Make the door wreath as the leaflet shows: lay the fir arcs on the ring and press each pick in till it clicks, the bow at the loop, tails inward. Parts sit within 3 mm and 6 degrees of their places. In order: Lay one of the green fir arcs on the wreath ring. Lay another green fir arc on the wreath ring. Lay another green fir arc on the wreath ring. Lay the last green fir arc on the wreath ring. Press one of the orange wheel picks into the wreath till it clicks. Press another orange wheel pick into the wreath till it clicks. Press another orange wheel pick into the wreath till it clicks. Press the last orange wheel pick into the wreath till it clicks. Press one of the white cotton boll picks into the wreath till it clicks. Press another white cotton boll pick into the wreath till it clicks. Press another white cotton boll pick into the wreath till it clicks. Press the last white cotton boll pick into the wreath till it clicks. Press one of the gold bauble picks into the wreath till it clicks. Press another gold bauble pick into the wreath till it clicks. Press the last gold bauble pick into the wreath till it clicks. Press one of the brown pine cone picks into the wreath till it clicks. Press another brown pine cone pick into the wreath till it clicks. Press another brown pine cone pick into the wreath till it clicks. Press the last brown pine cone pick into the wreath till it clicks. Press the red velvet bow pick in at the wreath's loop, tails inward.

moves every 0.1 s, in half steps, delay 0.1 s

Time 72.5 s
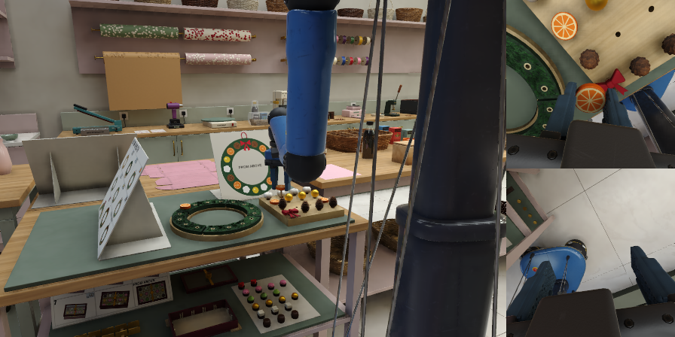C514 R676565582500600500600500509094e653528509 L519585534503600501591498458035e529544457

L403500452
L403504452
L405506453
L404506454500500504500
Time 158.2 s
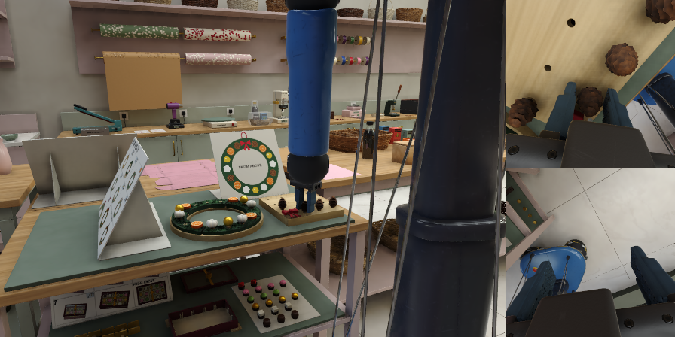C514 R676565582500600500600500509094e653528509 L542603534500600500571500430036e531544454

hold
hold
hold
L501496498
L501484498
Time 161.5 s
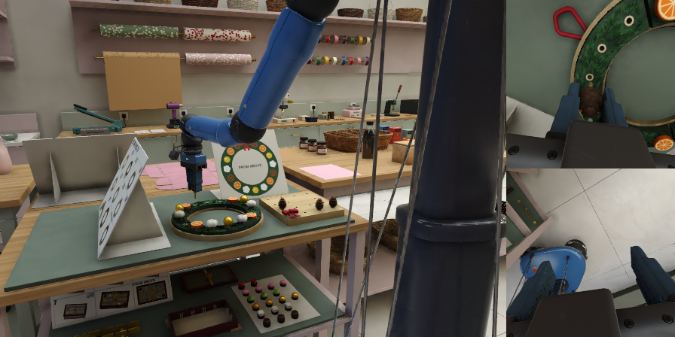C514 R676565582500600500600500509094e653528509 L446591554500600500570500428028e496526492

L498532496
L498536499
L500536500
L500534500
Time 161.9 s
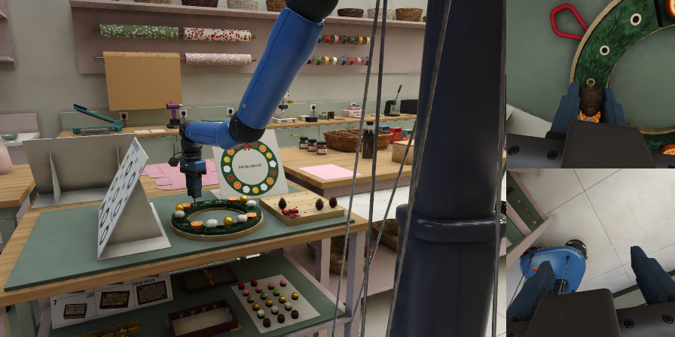C514 R676565582500600500600500509094e653528509 L445597554500600500570500428028e495526493

L500530500
L500526500
L500522500
hold
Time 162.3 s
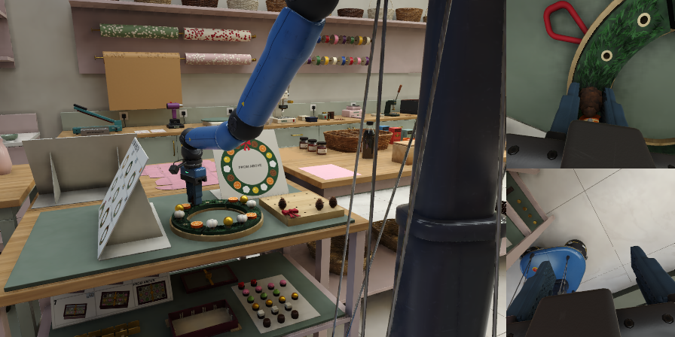C514 R676565582500600500600500509094e653528509 L445603554500600500570500428028e494524494

L500512500
L500496500
L500488500
L500486500
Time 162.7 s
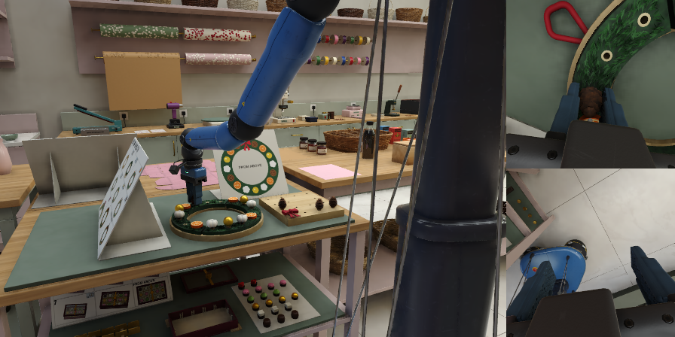C514 R676565582500600500600500509094e653528509 L445603554500600501570501428028e495526493

hold
hold
hold
hold
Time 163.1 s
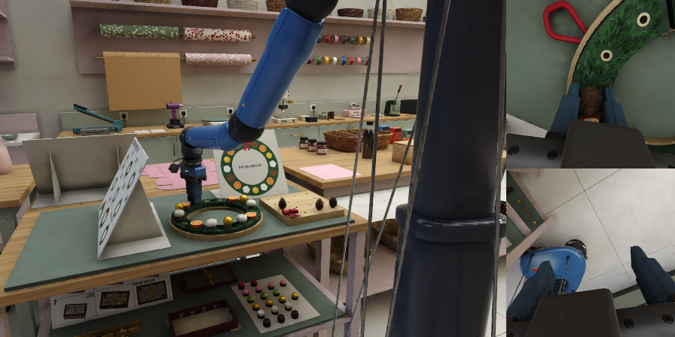C514 R676565582500600500600500509094e653528509 L445601554499600501570501428028e495525493

hold
L501504498
L503508499500500500510
L503504499500500500509
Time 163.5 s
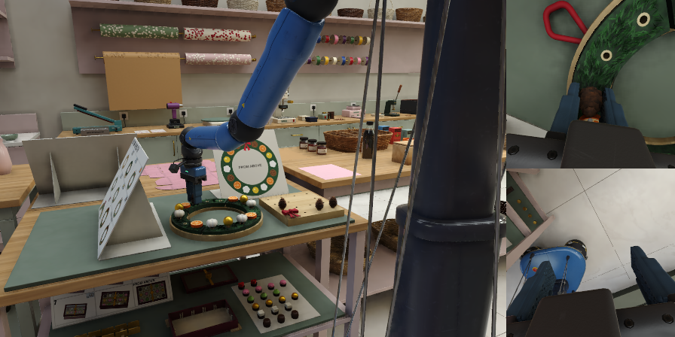C514 R676565583500600500600500509094e653528509 L445602554500600500570500428028e495525493

hold
hold
hold
hold
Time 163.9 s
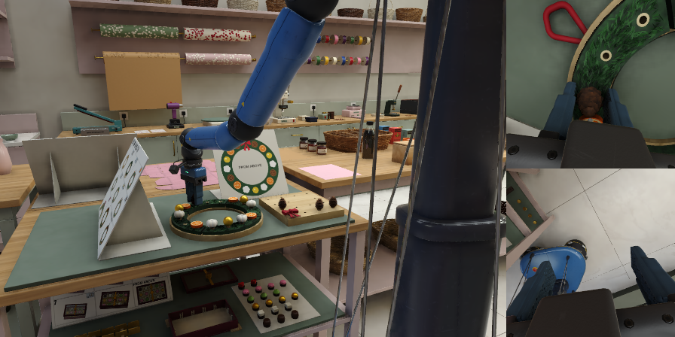C514 R676565582500600500600500509094e653528509 L445603554500600500570500428037e494525494

L498498499
L498484499
L500466500
L501450498
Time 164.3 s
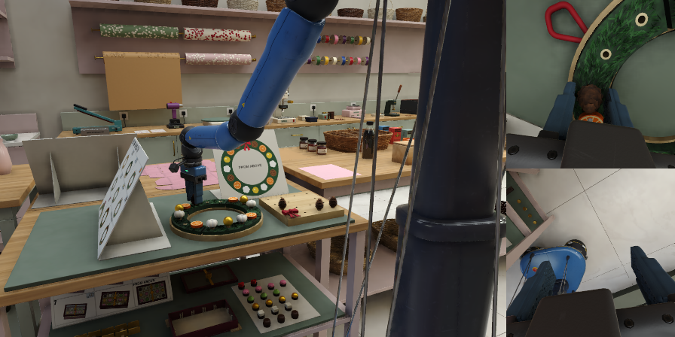C514 R676565582500600500600500509094e653528509 L445600554500600500570500428037e495525493

L508444498500498500500
L539460494500492500500
L575480490500488500500
L598494486498486499500
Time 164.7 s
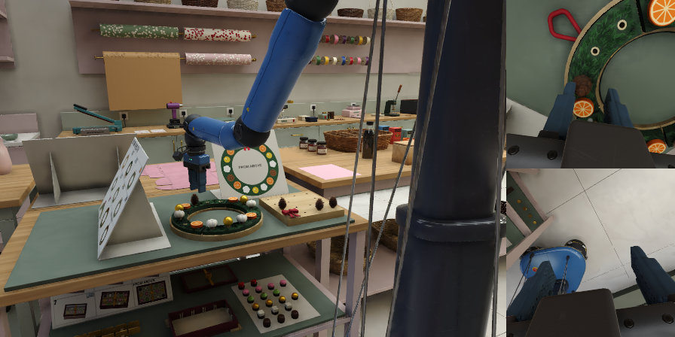C514 R676565582500600500600500509094e653528509 L453590553499600501573501432037e502531488

L607500486498486499500
L610504486500486500500
L608506485501486498500
L608504485499486497500
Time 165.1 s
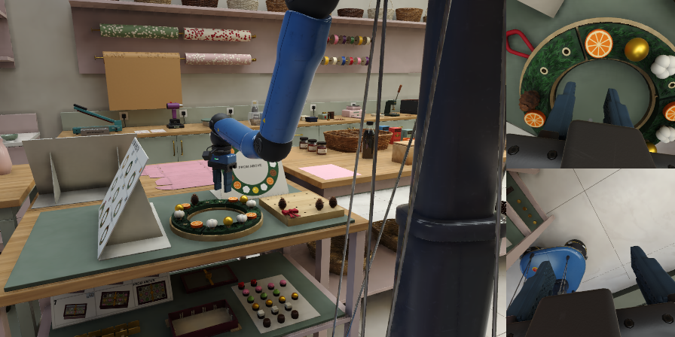C514 R676565582500600500600500509094e653528509 L477591550499600501580501440037e515538479

L607504486499486497500
L607502486498484499500
L607502486498484499500
L607500486501486498500
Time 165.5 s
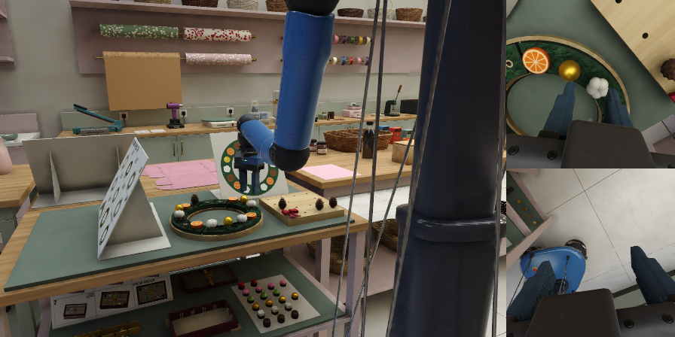C514 R676565582500600500600500509094e653528509 L500591547499600500587501450037e524542471

L608500485501486498500
L608500485499484497500
L608500485498484499500
L607500486500484500500
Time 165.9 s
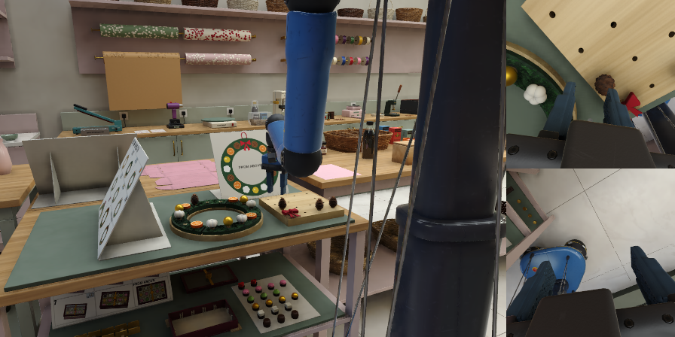C514 R676565582500600500600500509094e653528509 L524591543499600500592501461037e529543464

L607500486501484498500
L606502485499486497500
L601506485499486497500
L580512488500488500500
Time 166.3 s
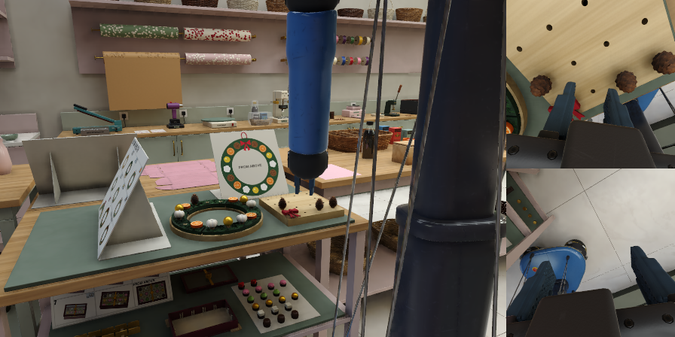C514 R676565582500600500600500509094e653528509 L544591541499600500595501470037e532544462

L555516494500492500500
L527510498
hold
L500500500
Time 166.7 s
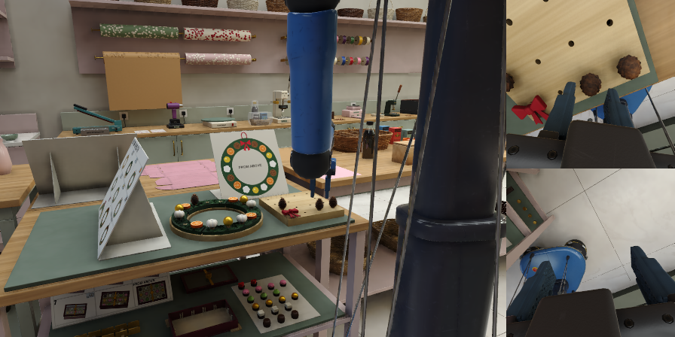C514 R676565582500600500600500509094e653528509 L554593539499600500597501475037e534544462

hold
L500504500
L500518500
L500532500
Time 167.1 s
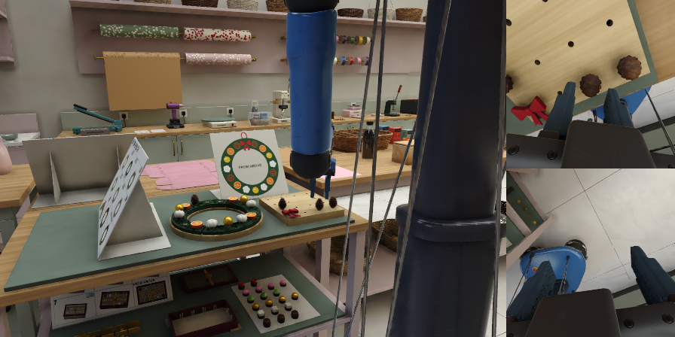C514 R676565582500600500600500509094e653528509 L554594539499600500597501475037e534544462

L501536498499500497500
L501534498
L498524499
L498514499
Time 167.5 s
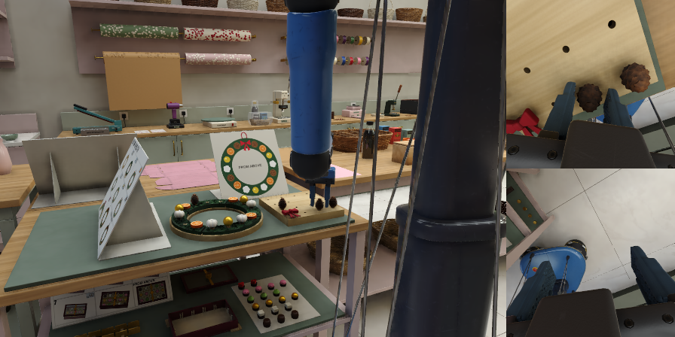C514 R676565582500600500600500509094e653528509 L555602539501600500597499475037e534544462

hold
hold
L500500500500500500463
L500500500
hold
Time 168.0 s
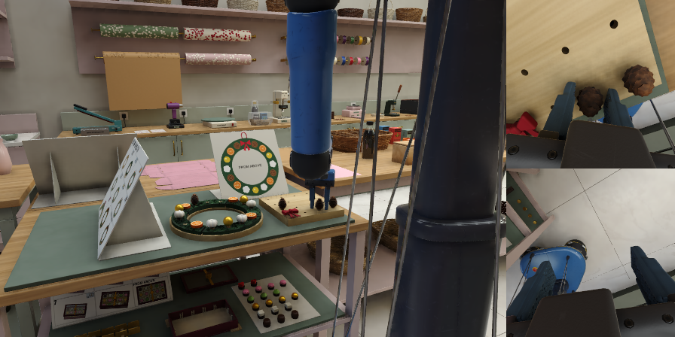C514 R676565582500600500600500509094e653528509 L554603539501600500597499475037e533544462

hold
hold
hold
L500496500
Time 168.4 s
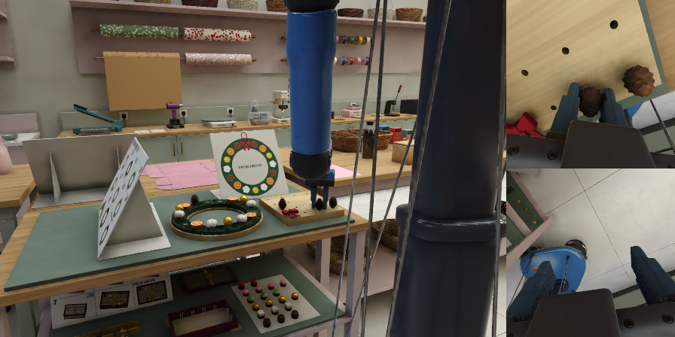C514 R676565582500600500600500509094e653528509 L554603539501600500597499475028e533544462

L500484500
L500468500
L500454500
L497446498
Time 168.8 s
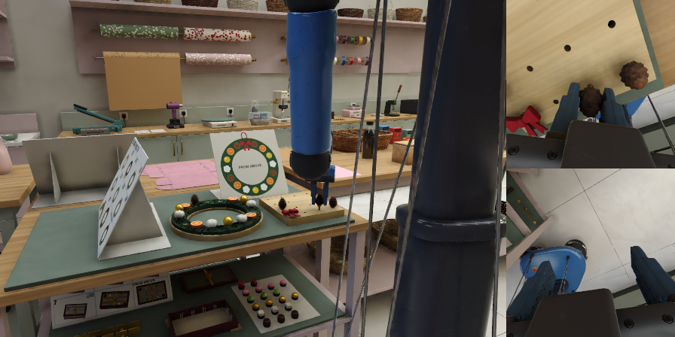C514 R676565582500600500600500509094e653528509 L554597539501600500597499475028e533544462

L471446494
L443452490
L419468487500502500500
L403486485
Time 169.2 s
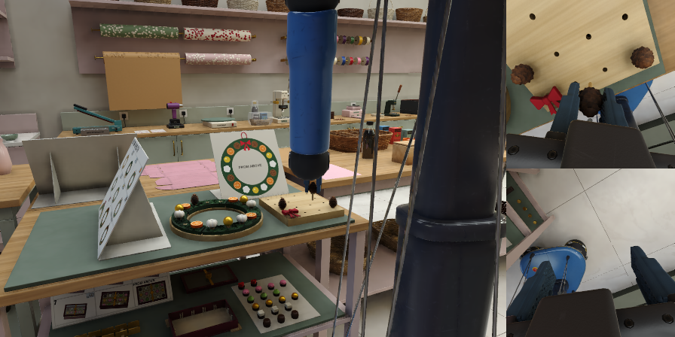C514 R676565582500600500600500509094e653528509 L543587537501600500597499474028e532544460

L396496485
L395498487
L397500488
L397502488499502502500
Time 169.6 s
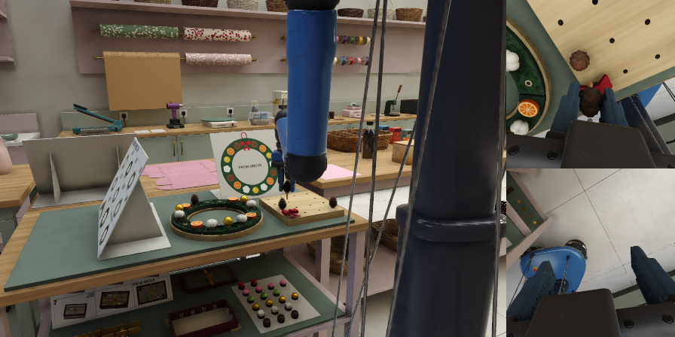C514 R676565582500600500600500509094e653528509 L523586535502600500596498474028e530544457

L397506488
L403510489
L429520494
L457526497501500503500
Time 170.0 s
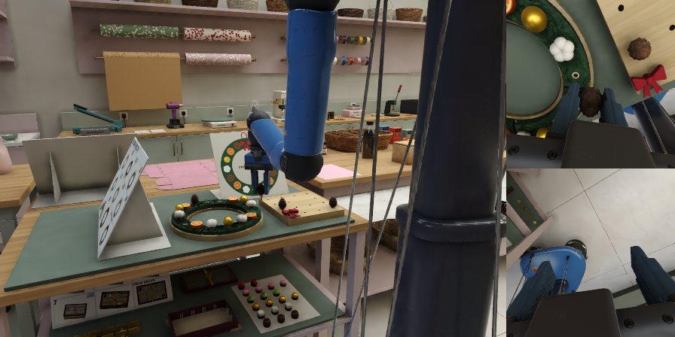C514 R676565582500600500600500509094e653528509 L503588532502600500596498473028e528544458

L480520497
hold
hold
hold
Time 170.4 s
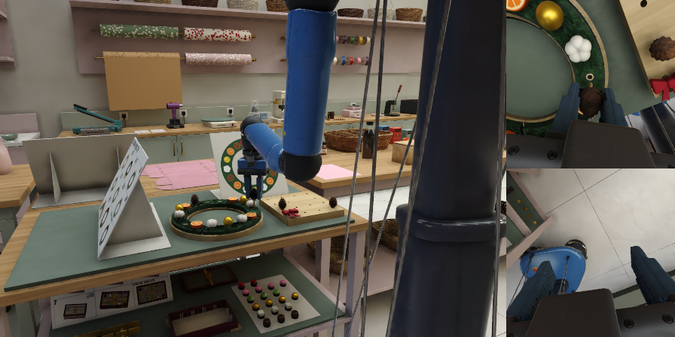C514 R676565582500600500600500509094e653528509 L499591532501600500596499473028e527544458

L498512499
L497526498499500502500
L498534499
L501536498
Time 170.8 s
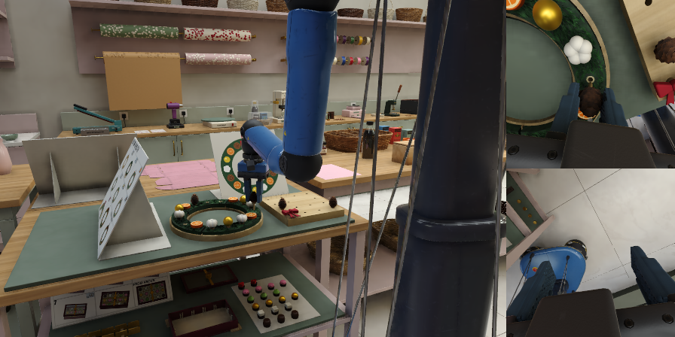C514 R676565582500600500600500509094e653528509 L499595532500600499596500473028e527544458

L500534500
L500532500
L500528500
L498524499
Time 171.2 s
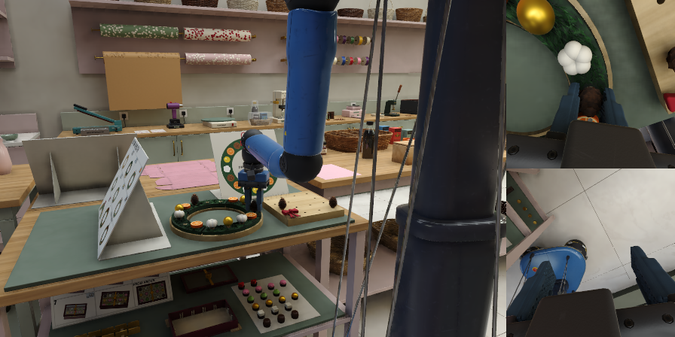C514 R676565582500600500600500509094e653528509 L499602532500600499596500473028e527544457

L500518500
L501516498
L501502498
L501486498
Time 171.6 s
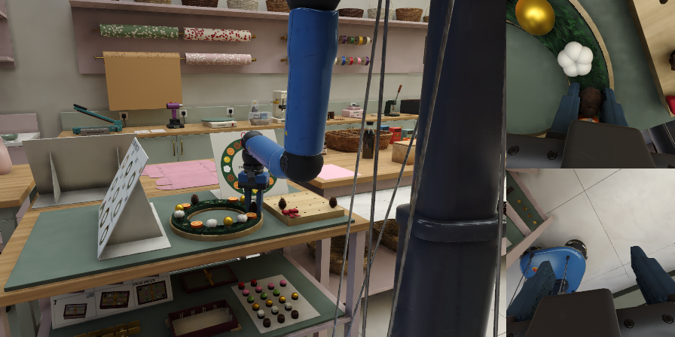C514 R677565582500600500600500509094e653528509 L498603532499600500596501473028e527544458

L501484498
hold
L501492498
hold
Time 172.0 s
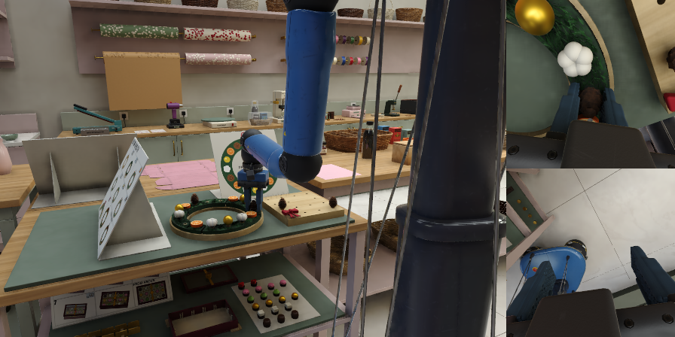C514 R676565583500600500600500509094e653528509 L498602532501600499596499473028e527544457

hold
hold
L499502502
L500508500502500501510
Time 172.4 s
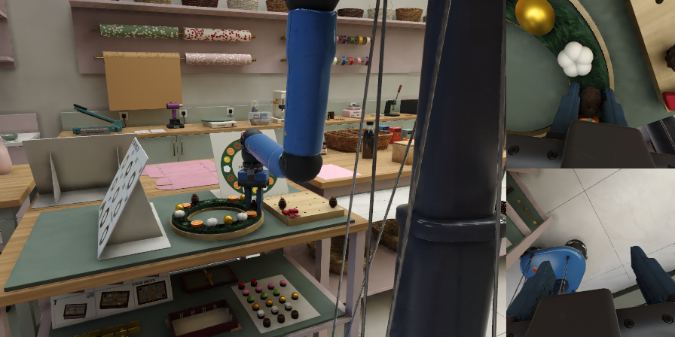C514 R676565582500600500600500509094e653528509 L499601532500600499596499473028e527544457

L501506498502500501509
hold
hold
L498496499
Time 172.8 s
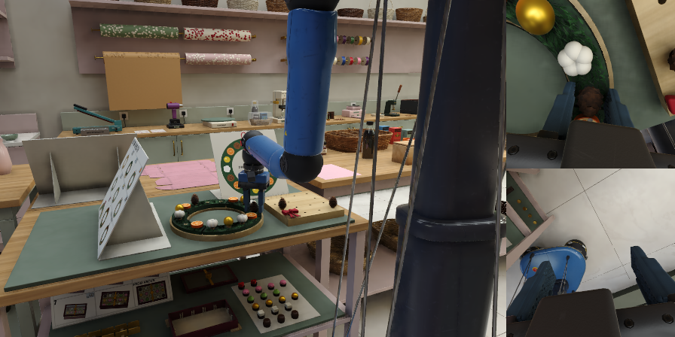C514 R676565582500600500600500509094e653528509 L499602532500600500596501473038e528544457

L500484500
L500468500
L500452500
L504444500500498500500
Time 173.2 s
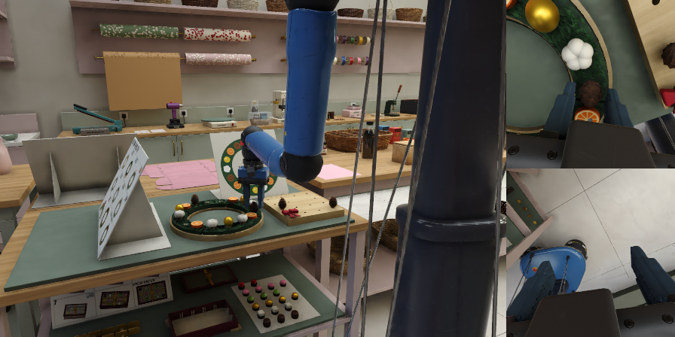C514 R676565582500600500600500509094e653528509 L498596532500600500596500473037e527544457

L535454505500488500500
L565472512498476499500
L588488517498472499500
L599500519500472500500
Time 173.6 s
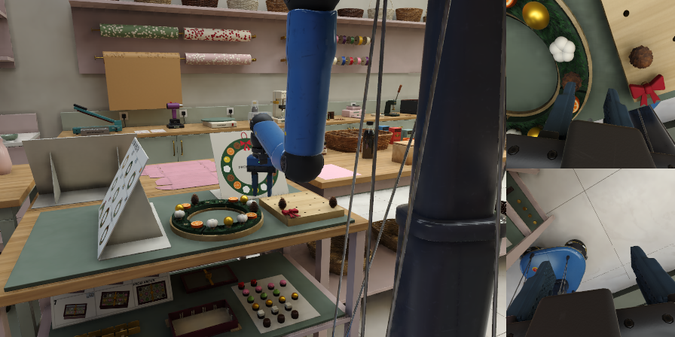C514 R676565582500600500600500509094e653528509 L511589534500600500599500487037e528544458

L602506518500472500500
L602508518501472498500
L603506519501470498500
L603504519501470498500
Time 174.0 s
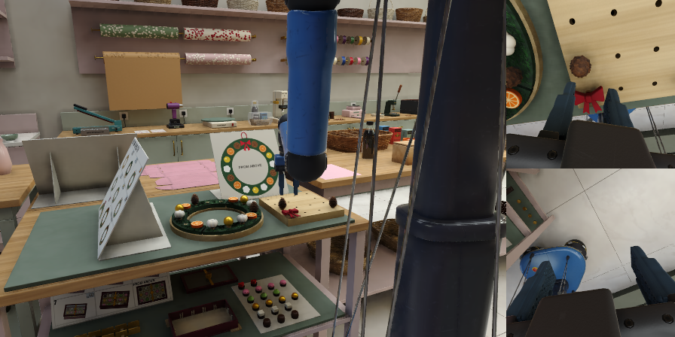C514 R676565582500600500600500509094e653528509 L533590538499600500600501509037e531544459

L602502518499470497500
L602502521499470497500
L602502521500470500500
L597504518500472500500
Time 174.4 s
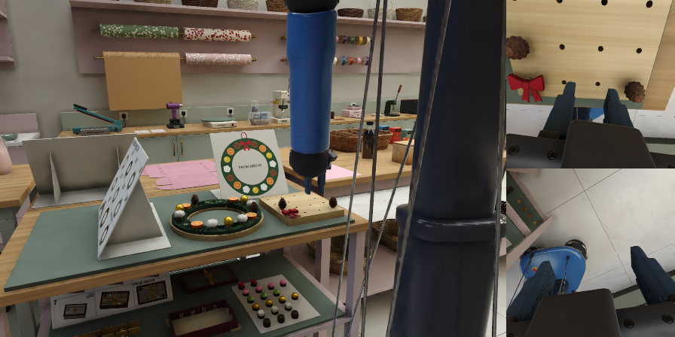C514 R676565582500600500600500509094e653528509 L553590542499600500596501529037e533543464

L574510513501478498500
L549516509501486498500
L524512503
L506504501499498497500
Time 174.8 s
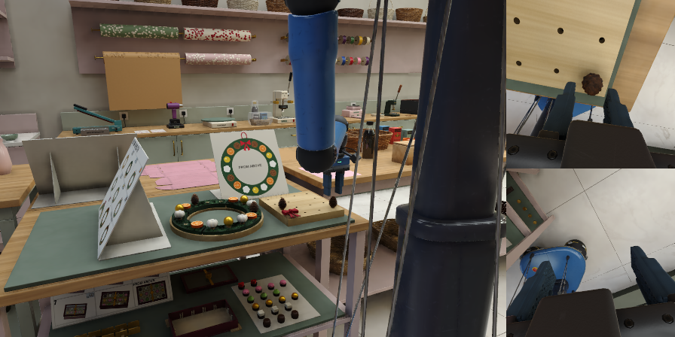C514 R676565582500600500600500509094e653528509 L567593545499600500591501542037e538542470

hold
hold
L500516500
L500534500
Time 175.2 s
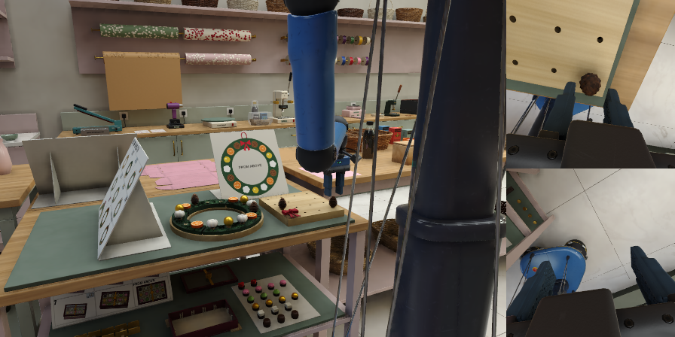C514 R676565582500600500600500509094e653528509 L567593545500600500590500543037e538542471

L499540497502500501500
L498536499
L500526500
L500514500501500498500
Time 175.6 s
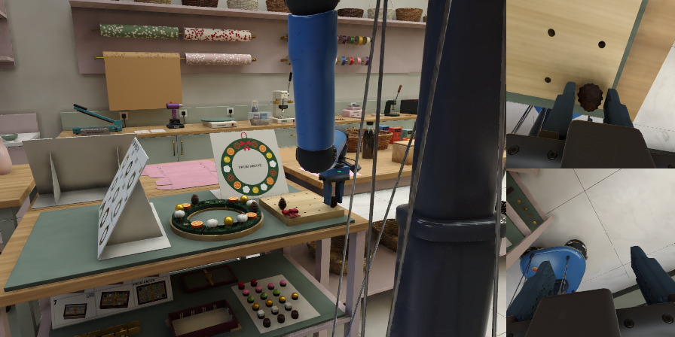C514 R676565582500600500600500509094e653528509 L567602545499600500590500543037e538542470

hold
hold
L500498500500500500463
hold
hold
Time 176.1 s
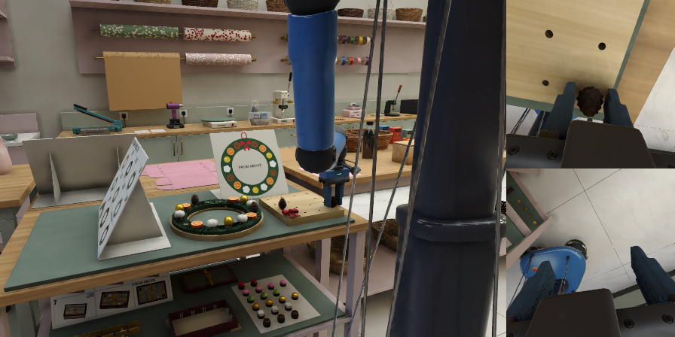C514 R676565582500600500600500509094e653528509 L567603545500600500590500543037e538542470

hold
hold
hold
L500498500
L501484498
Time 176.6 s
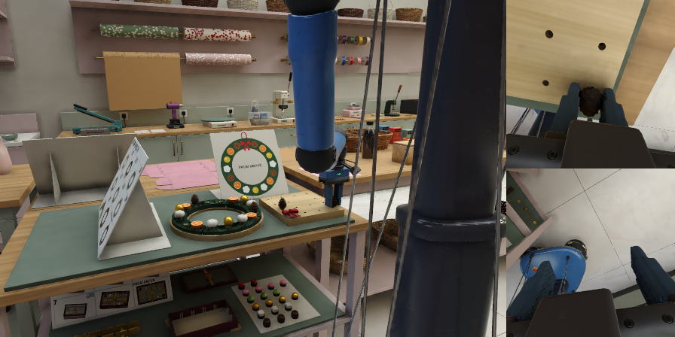C514 R676565582500600500600500509094e653528509 L567603545500600500590500543028e538542470

L501468498
L500454500
L494446499
L469446490
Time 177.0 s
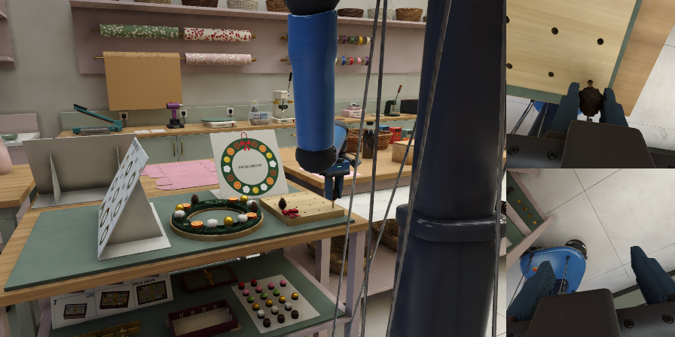C514 R676565582500600500600500509094e653528509 L567595545500600501590499543028e538542470

L441454482
L416468476
L402482472
L399490470
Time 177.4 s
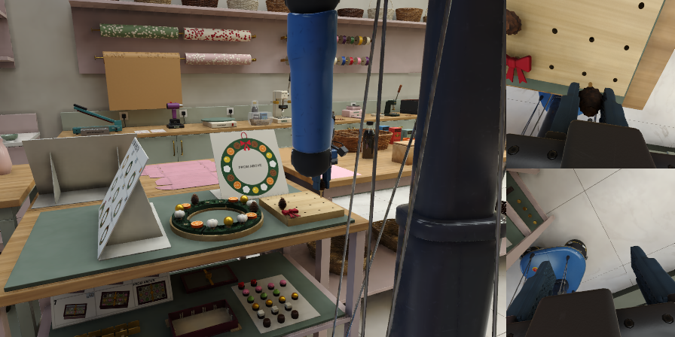C514 R676565582500600500600500509094e653528509 L550586540501600501590499543028e533543463

L399494470
L397496472
L397498472
L397498472501502503500
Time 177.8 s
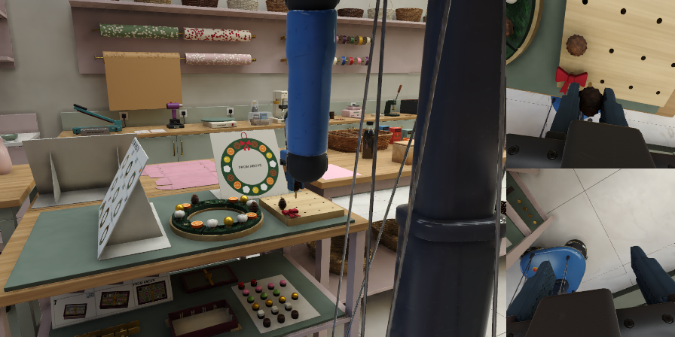C514 R676565582500600500600500509094e653528509 L531585535501600501590499543028e530544457

L396498471
L396498471
L399500470499500502500
L397500472
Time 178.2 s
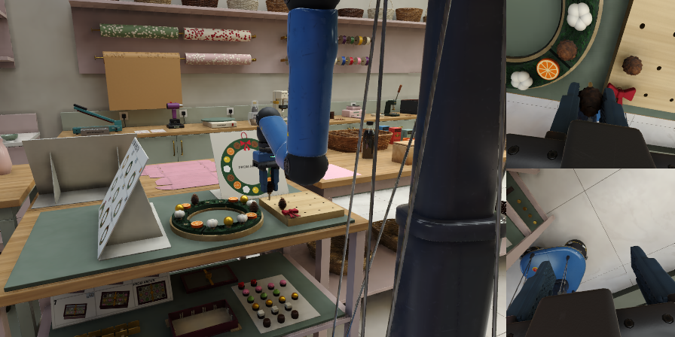C514 R676565582500600500600500509094e653528509 L506584527501600501591499542028e529544453

L397500472
L396500471
L396500471
L395502473
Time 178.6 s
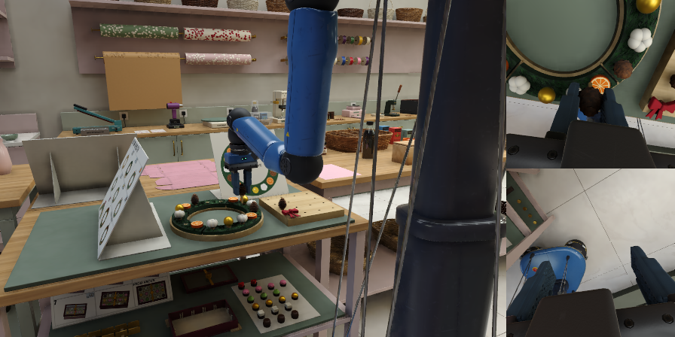C514 R676565582500600500600500509094e653528509 L486584522501600501591499542028e527544455

L396502471
L397504472
L397506472
L397512472
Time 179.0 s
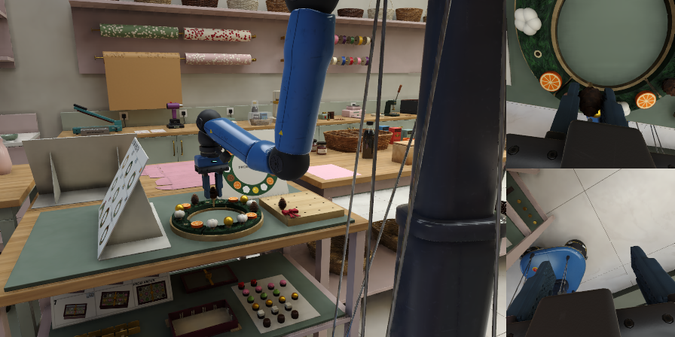C514 R676565582500600500600500509094e653528509 L461585515501600501591499542028e518543461

L404516473
L427524481499502502500
L455528489
L480520495
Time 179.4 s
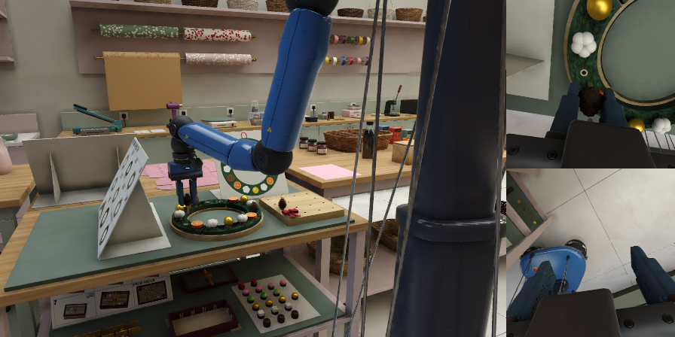C514 R676565582500600500600500509094e653528509 L446589511501600500591499541028e511541464

hold
hold
hold
L501514498
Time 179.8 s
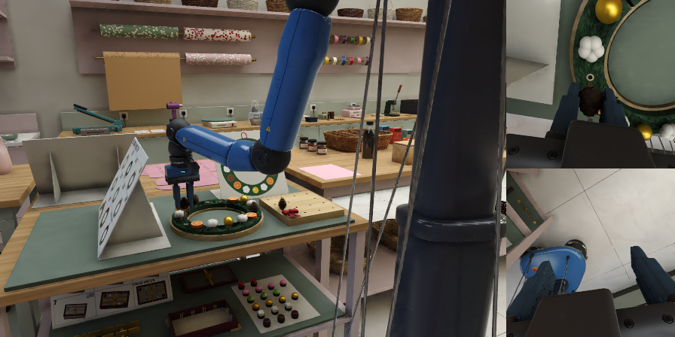C514 R676565582500600500600500509094e653528509 L445591510500600500591500541028e510541464

L502528497
L502536497
L501536498
L500536500
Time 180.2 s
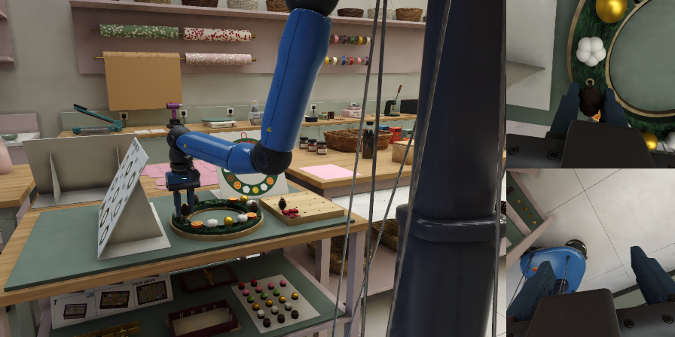C514 R676565582500600500600500509094e653528509 L445597510500600500591500541028e510541464

L500534500
L500528500
L500522500
L500522500
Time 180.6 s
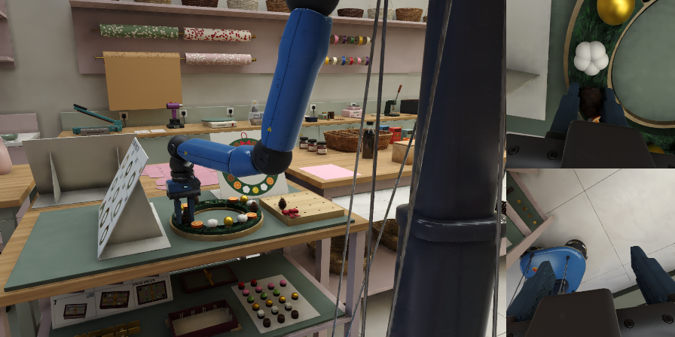C514 R677565582500600500600500509094e653528509 L445602510500600500591500541028e510541464

L500518500
L500504500
L501490498
L501486498
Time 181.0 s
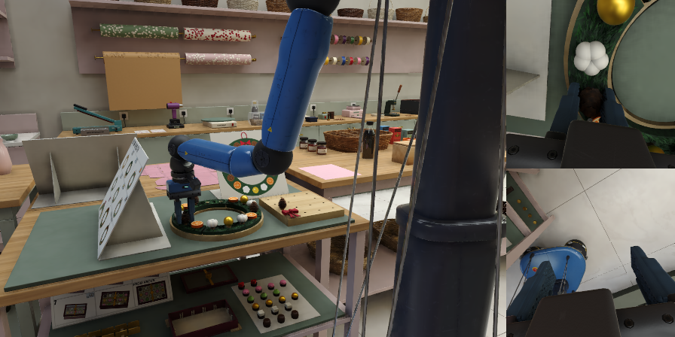C514 R676565582500600500600500509094e653528509 L445602510500600500591500541028e510541464

hold
hold
hold
hold
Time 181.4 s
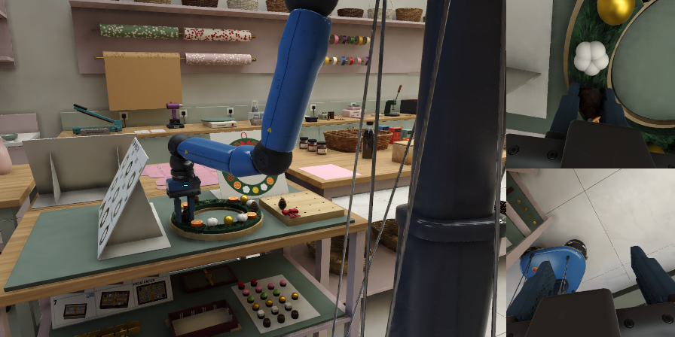C514 R676565582500600500600500509094e653528509 L445601510499600500591501541028e511541464

hold
L499504502
L499510502501498498510
L500506500500498500509
